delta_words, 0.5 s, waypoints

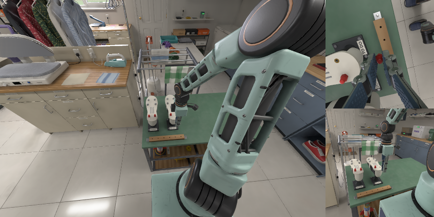R 98 594 414, 0 100 0, 5 0 -100, 13. Base. Camera 782, 0 74 67, 100 0 0

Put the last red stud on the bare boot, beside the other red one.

R right 5 up 32 away 73 ccw 64 close 13 B500500500
